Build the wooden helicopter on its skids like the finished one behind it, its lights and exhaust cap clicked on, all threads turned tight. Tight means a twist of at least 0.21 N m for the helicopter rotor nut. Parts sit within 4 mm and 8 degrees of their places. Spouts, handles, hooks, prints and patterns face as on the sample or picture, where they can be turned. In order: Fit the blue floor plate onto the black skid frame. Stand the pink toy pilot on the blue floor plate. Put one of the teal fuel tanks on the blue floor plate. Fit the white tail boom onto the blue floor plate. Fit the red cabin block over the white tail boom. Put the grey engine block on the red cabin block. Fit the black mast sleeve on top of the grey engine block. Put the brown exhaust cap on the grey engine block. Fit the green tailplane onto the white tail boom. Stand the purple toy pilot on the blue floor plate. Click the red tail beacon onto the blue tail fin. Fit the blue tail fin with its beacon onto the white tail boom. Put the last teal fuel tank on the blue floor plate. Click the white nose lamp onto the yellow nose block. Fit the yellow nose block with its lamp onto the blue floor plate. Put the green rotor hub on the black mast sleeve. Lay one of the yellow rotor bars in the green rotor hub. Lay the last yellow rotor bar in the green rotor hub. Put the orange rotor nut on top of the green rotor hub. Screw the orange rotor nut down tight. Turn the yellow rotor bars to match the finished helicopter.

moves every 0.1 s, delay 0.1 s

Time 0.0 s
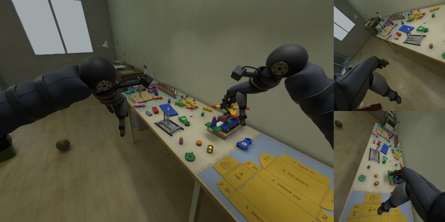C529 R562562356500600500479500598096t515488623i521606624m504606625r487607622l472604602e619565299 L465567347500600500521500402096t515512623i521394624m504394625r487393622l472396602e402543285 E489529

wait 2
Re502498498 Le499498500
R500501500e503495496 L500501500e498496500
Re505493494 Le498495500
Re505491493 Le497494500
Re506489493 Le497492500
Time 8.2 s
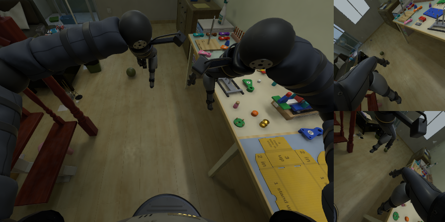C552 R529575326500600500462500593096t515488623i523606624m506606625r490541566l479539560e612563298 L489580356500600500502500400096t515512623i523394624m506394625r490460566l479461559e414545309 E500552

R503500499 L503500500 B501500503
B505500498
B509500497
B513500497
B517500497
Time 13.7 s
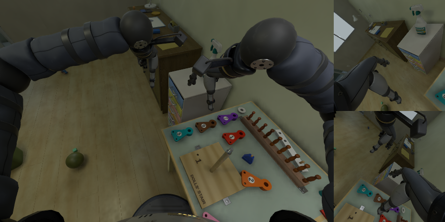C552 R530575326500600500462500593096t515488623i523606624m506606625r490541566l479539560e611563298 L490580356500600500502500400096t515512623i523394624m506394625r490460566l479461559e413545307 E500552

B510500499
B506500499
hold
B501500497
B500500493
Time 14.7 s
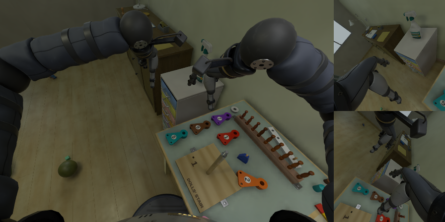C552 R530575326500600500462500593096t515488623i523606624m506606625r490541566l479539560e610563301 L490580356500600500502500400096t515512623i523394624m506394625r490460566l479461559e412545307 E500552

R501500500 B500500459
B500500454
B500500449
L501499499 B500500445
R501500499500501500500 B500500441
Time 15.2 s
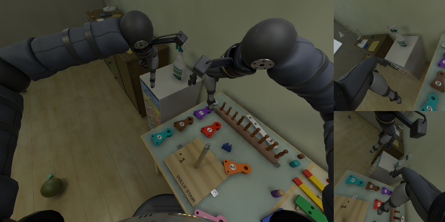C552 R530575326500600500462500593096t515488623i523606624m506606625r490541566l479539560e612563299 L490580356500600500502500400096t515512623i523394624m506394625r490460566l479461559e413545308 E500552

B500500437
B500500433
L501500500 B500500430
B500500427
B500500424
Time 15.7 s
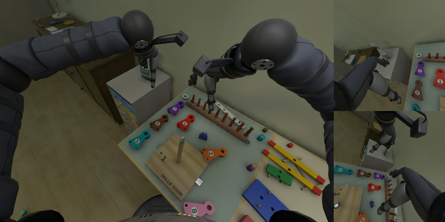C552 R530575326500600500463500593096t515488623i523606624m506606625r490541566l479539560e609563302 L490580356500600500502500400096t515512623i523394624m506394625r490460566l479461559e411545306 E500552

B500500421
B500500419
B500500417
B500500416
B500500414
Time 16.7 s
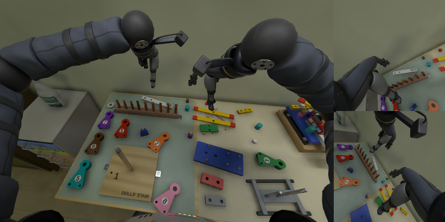C552 R530575326500600500463500593096t515488623i523606624m506606625r490541566l479539560e612563299 L490580356500600500502500400096t515512623i523394624m506394625r490460566l479461559e414545308 E500552

B500500417
B500500418
B500500420
B500500423
B500500426
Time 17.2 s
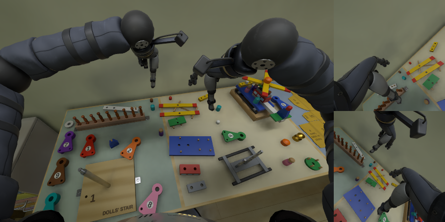C552 R530575326500600500463500593096t515488623i523606624m506606625r490541566l479539560e611563299 L490580356500600500502500400096t515512623i523394624m506394625r490460566l479461559e413545308 E500552

B500500429
B500500432
R499500500 B500500435
B500500439
B500500444
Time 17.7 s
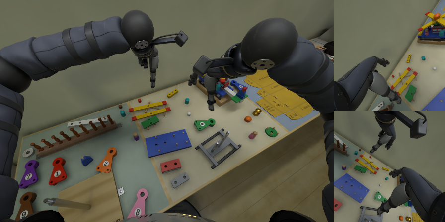C552 R530575326500600500463500593096t515488623i523606624m506606625r490541566l479539560e609563302 L490580356500600500502500400096t515512623i523394624m506394625r490460566l479461559e411545306 E500552

B500500449
B500500453
L499500500 B500500458
B500500463
L499500500 B500500468
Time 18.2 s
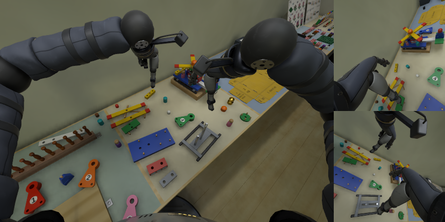C552 R530575326500600500463500593096t515488623i523606624m506606625r490541566l479539560e610563301 L490580357500600500502500400096t515512623i523394624m506394625r490460566l479461559e412545307 E500552

R499500500 B500500474
L499500499 B500500479
B500500485
R499500500500499500500 L498499500 B500500490
hold
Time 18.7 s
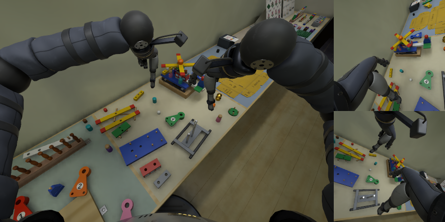C552 R530575326500600500463500593096t515488623i523606624m506606625r490541566l479539560e611563300 L490580356500600500502500400096t515512623i523394624m506394625r490460566l479461559e413545308 E500552

L499500500
hold
hold
hold
R495506499
R488514498500499501500
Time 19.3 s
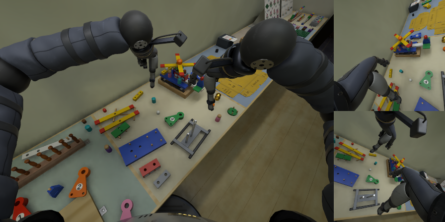C552 R530575326500600500462500593096t515488623i523606624m506606625r490541566l479539560e611563299 L489580356500600500502500400096t515512623i523394624m506394625r490460566l479461559e413545308 E500552

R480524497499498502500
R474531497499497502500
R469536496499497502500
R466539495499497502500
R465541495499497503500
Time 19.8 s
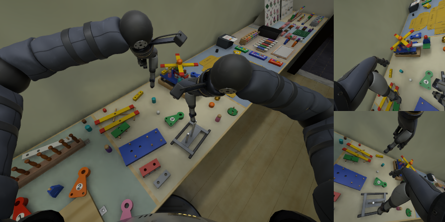C552 R516591324497600498458501591096t515488623i523606624m506606625r490541566l479539560e605572302 L489580356500600500502500400096t515512623i523394624m506394625r490460566l479461559e413545308 E500552

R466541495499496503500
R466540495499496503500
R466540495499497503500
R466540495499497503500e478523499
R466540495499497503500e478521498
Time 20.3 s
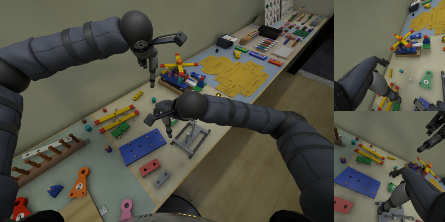C552 R497613321492600495452501588096t515488623i523606624m506606625r490541566l479539560e592587303 L490580356500600500502500400096t515512623i523394624m506394625r490460566l479461559e413545308 E500552

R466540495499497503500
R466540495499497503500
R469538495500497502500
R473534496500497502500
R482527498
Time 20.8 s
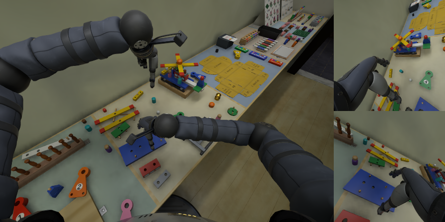C552 R478636318488599492447500585096t515488623i523606624m506606625r490541566l479539560e577600300 L490580356500600500502500400096t515512623i523394624m506394625r490460566l479461559e413545308 E500552

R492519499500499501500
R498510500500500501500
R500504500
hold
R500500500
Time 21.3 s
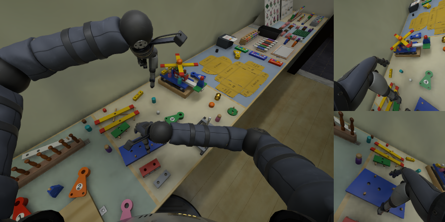C552 R476642318487599492446500584096t515488623i523606624m506606625r490541566l479539560e576603298 L490580356500600500502500400096t515512623i523394624m506394625r490460566l479461559e413545308 E500552

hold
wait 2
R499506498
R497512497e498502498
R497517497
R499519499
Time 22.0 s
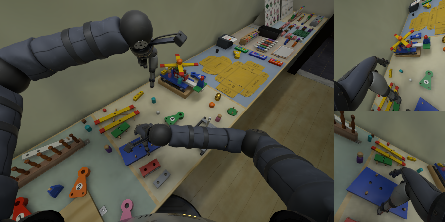C552 R475647317487599492446500584096t515488623i523606624m506606625r490541566l479539560e575604297 L490580356500600500502500400096t515512623i523394624m506394625r490460566l479461559e413545308 E500552

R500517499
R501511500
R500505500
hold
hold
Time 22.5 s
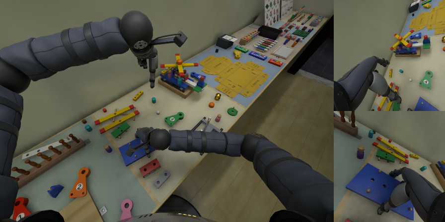C552 R475652317487599492446500584096t515488623i523606624m506606625r490541566l479539560e575606295 L489580356500600500502500400096t515512623i523394624m506394625r490460566l479461559e413545308 E500552

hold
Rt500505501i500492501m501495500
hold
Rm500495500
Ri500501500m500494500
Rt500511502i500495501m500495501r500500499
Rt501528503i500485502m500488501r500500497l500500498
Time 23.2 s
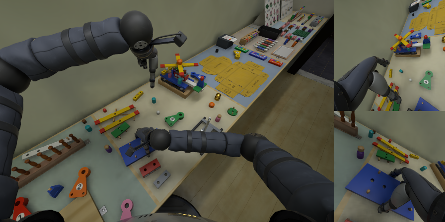C552 R475652317487599492446500584095t515491624i523601625m507602625r490541566l479539560e576607295 L490580356500600500502500400096t515512623i523394624m506394625r490460566l479461559e413545308 E500552

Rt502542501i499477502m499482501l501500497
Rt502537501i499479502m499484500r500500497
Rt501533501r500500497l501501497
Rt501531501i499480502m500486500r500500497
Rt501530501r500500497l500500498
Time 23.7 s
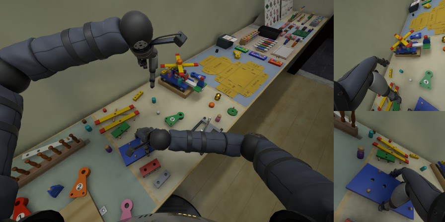C552 R475652317487599492446500584091t515495625i524600625m507601625r490540562l479540556e576606295 L490580356500600500502500400096t515512623i523394624m506394625r490460566l479461559e413545308 E500552

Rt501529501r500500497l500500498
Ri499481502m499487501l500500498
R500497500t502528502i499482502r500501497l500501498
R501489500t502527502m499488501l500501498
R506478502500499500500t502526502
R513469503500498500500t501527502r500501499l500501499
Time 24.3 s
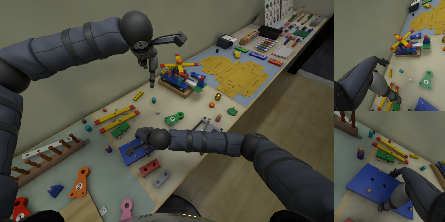C552 R475649317487599492446500584091t515494624i524600625m506600626r490541557l478541552e577605296 L490580356500600500502500400096t515512623i523394624m506394625r490460566l479461559e413545308 E500552

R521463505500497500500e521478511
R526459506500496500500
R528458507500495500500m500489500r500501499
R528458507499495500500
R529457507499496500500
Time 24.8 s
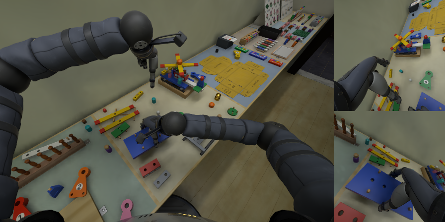C552 R488628320488599491441500580091t515494624i524599625m507600626r490542556l478542551e590592301 L490580356500600500502500400096t515512623i523394624m506394625r490460566l479461559e413545308 E500552

R529457507500496500500
R528461506500496500500
R528468506499495500500t501526502i499483502m500490500e526474497
R534478508499495500500
R542488510500494500500
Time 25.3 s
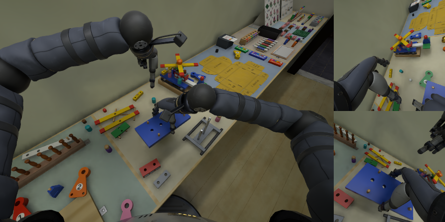C552 R504608324488599490434500575091t515494624i524599625m507600626r490543556l478542551e606579299 L490580356500600500502500400096t515512623i523394624m506394625r490460566l479461559e413545308 E500552

R547496511500493500500i498484502
R549502511499493500500
R546504511499493500500
R540504510500494500500
R530505507500495499500
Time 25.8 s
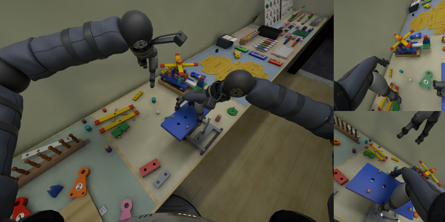C552 R528608330490599488425500566091t515494624i523599625m507600625r490543556l478542551e623574284 L489580356500600500502500400096t515512623i523394624m506394625r490460566l479461559e413545308 E500552

R518508504
R508508502t502525502i499484502m500491500
hold
R500501500
R500500500500499500500
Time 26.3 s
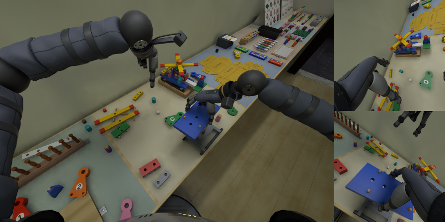C552 R535611332491599487423501564091t515494624i523599625m507600625r490543556l478542551e626574281 L489580356500600500502500400096t515512623i523394624m506394625r490460566l479461559e413545308 E500552

hold
Rt500524502
hold
hold
R498493499502498499500
R497487499504496498500
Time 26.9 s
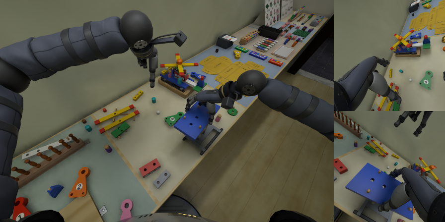C552 R536611332491599487422501563091t515494624i523599625m507600625r490543556l478542551e626574281 L490580356500600500502500400096t515512623i523394624m506394625r490460566l479461559e413545308 E500552

R495481500506493496500t501523502
R494478501508491495500
R494480501507492496500
R496486500504494497500
R498492499502497498500
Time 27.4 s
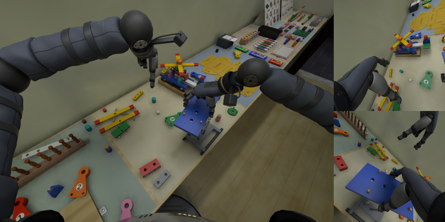C552 R533601332499600499414500551091t515494624i523599625m507600625r490543556l478542551e624570286 L490580356500600500502500400096t515512623i523394624m506394625r490460566l479461559e413545308 E500552

R499496500
hold
hold
hold
B500500496
B500500485
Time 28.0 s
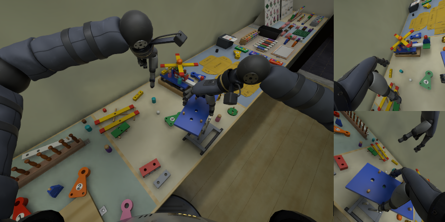C552 R533600332500600500414500551091t515494624i523599625m507600625r490543556l478542551e623570286 L490580356500600500502500400096t515512623i523394624m506394625r490460566l479461559e413545308 E500552

B500500470
R502499499 B500500455
R503499499 L503500500 B500500443
B500500435
R501500499 L502499499 B500500430
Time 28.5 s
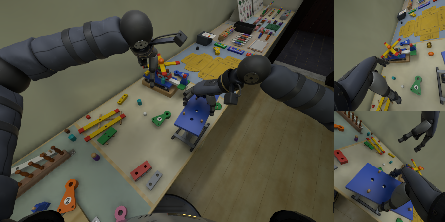C552 R533600332500600499414500551091t515494624i523599625m507600625r490543556l478542551e623570286 L490580357500600500502500400096t515512623i523394624m506394625r490460566l479461559e413545308 E500552

B500500429
B500500432
R500499500 B500500439
B500500449
L498500500 B500500461
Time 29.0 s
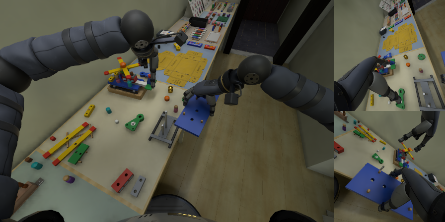C552 R533600332500600499414500551091t515494624i523599625m507600625r490543556l478542551e622570288 L490580356500600500502500400096t515512623i523394624m506394625r490460566l479461559e411545306 E500552

R498499500 B500500476
hold
R497499500 L497500499
R498499500
L499500500
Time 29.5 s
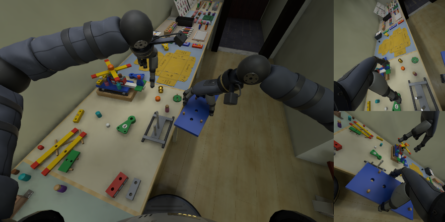C552 R533600332500600499414500551091t515494624i523599625m507600625r490543556l478542551e623570286 L489580356500600500502500400096t515512623i523394624m506394625r490460566l479461559e413545308 E500552

hold
Rt500522502i500484502m500492500
hold
hold
L500502499499505499500t500495501i501508501m500505500
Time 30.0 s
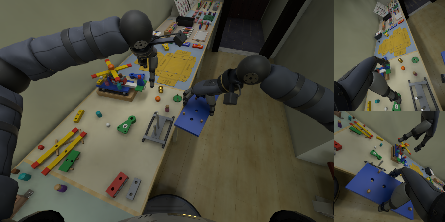C552 R533600332500600499414500551091t515494624i524599625m507600625r490543556l478542551e623570286 L489580357500600500502500400096t515512623i523394624m506394625r490460566l479461559e413545308 E500552

L500505497498510499500t500488501i501515501m500512500
L500509495497517498500i500514501m500512500
L501511494496523497500t500487500i500511500m500512500
L501513494495527496500t500487500i500511500m500512500
L501514493495529495500t500488500i500504500m500512500
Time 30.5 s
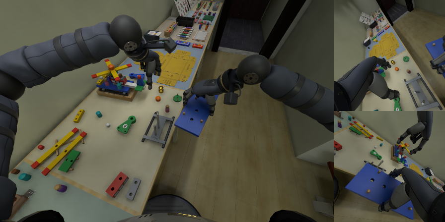C552 R533600332500600500414500551091t515494624i524599625m507600625r490543556l478542551e623570286 L490585354503600493467494406067t515495624i524414626m506411625r490460566l479461559e406551305 E500552

Rt502521502i498485502 L501515493495529496500t500494500i500504500m500505500
L502515493495529496500t500499500i500501500
L502515493495530496500t500491499i500507499m500504499r500500499l500500499
Rm500493500 L501515493495530496500t500499500i500502500m500502500r500499500l500501500e502513500
Rt501520502 L502514493495529496500t500488499i499506499m500507499r500499499l500500499e506513502
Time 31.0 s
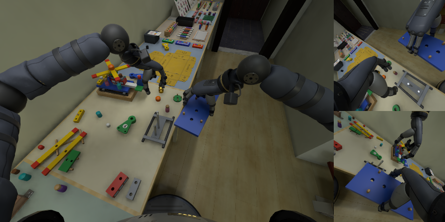C552 R533600332500600500414500551091t515494624i523599625m507600625r490543556l478542551e623570286 L491593350504598482425491434051t515485624i524420625m506418625r490460566l479461559e403559303 E500552

L502515492495529496500t500503500i500498500m500500501r500500501l500500501e511513505
L503516492495530496500
Rt500519503i499486502 L503515493495530496500
Rm500494501 L503515493495530496500
L502515493495530496500
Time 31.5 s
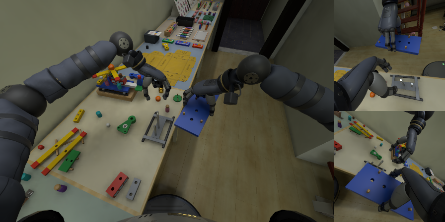C552 R533600332500600500414500551092t515493624i523599625m507600625r490543556l478542551e623570286 L492602345498596471401494490052t515487624i524419625m506419626r490460567l478461560e413567306 E500552

Rt501522502m500493500 L502514493495528496500
Rt501528502i499482502m500490500 L502513493496525497500
Rt501532502i499480502m500488500 L502514495498517498500
Rt501530502 L501514497499509499500
Rt501528502i499481502m500489500 L499510499
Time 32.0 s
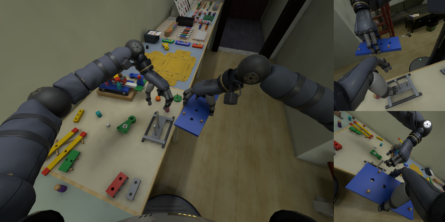C552 R533600332500600500414500551091t515494624i523599625m507600625r490543556l478542551e623570286 L493608342491594467404500527053t515487624i524419625m506419626r490460567l478461560e422571310 E500552

Ri499482502 L499504500500501500500
L500501500
hold
Rt501527502m500490500
hold
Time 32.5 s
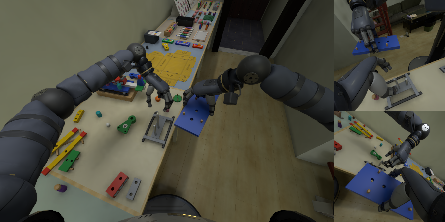C552 R533600332500600499414500551091t515494624i524599625m507600625r490543556l478542551e623570286 L493610342491594467404500529053t515487624i524419625m506419626r490460567l478461560e424572310 E500552

hold
Rt502526502 L499506497500500501500
L498514495e496505497
L498521496e497507497
L499524498e500509497
L500526499e502511497
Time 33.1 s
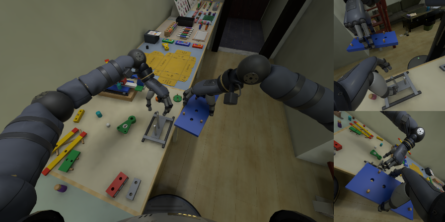C552 R533600332500600500414500551091t516493624i524599625m507600625r490543556l478542551e623570286 L492619341490594467404500529053t515487624i524419625m506419626r490460567l478461560e423576309 E500552

L500525500
L500526500
L500525500
Rt501525502i499483502m499491500 L500525499
L500525500
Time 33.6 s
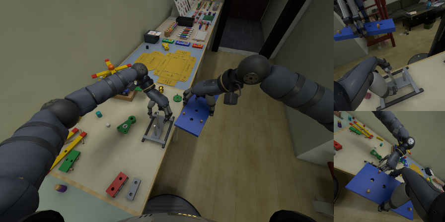C552 R533600332500600499414500551091t516493624i524599625m507600625r490543556l478542551e623570286 L493633341490594467404500529053t515487624i524419625m506419626r490460567l478461560e425582307 E500552

L500526500
L500525500
L500525500
L500524500
L500520499e505505499
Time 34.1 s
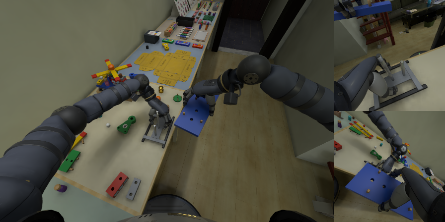C552 R533600332500600500414500551091t516493624i523599625m506600625r490543556l478542551e623570286 L493645341490594467404500529053t515487624i524419625m506419626r490460567l478461560e428587306 E500552

Rt500524502m500492500 L499513499
L499506500
L500502500
hold
Lt500495500i500504500m500505499
Lt500488500i500512500m500513499
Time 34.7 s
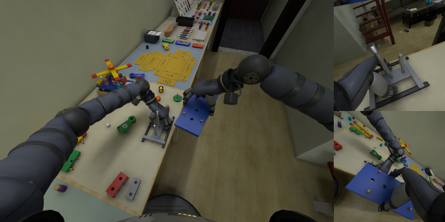C552 R533600332500600500414500551091t515493624i524599625m507600625r490543556l478542551e623570286 L493650341490594467404500529053t515487624i524419625m506419626r490460567l478461560e430588305 E500552

Li500512500
Lt500497500i500501500m500501500r500500499
Lt501484497i499505499m500506498r500500498l500500498
Lt503467489i498514496m500514494r500500497l501500497
Lt505458483i498521494m500521492r500500497
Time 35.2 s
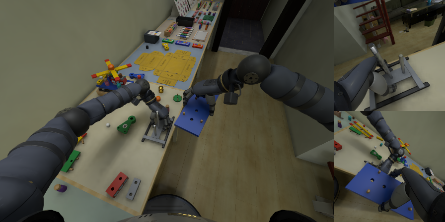C552 R533600332500600500414500551091t515493624i524599625m507600625r490543556l478542551e623570286 L493650341490594467404500529037t515479624i524426625m506427625r490460566l478461559e430588305 E500552

Lm499521491r500500497l501499497
Lt505458482i498524493m499524491r500500497
Rt502523502 Lr500500497l500500498
Lr500500497l500500498
L500498499i497522493l500500498
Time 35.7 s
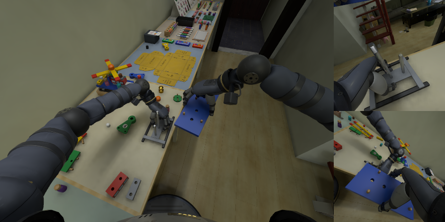C552 R533600332500600499414500551091t515493624i524599625m507600625r490543556l478542551e623570286 L493650341490594467404500529034t515477624i524428625m507428625r490460561l479460555e430588305 E500552

L499492499t504459482m499522491r500499497l500499498
L497483498t504460484i497520495m499521492l500499498
Rt501521502i498484501m500493500 L490471494t505462485i498519495m499520492
L482466488500501500500t503480491i499503499m498516493r499499498l500499498
Ri499485501 L477466484t503491497i499507498m499509498
